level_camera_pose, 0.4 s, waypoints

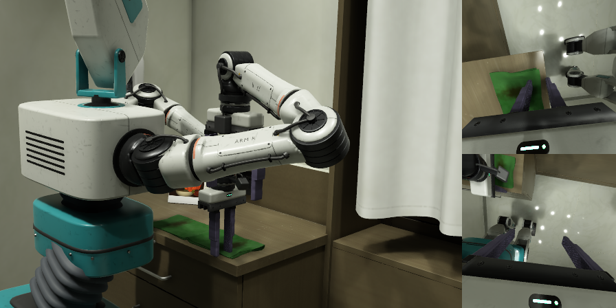R 12 319 1231, 0 100 0, 69 0 -72, 128. L -14 548 1470, 0 100 0, -72 0 -69, 36. Camera 1405, 0 20 98, 100 -2 0
R503580558500600500569500428128 L497637617500600500428500431036

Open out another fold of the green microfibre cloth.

L498637619500600500428500431016
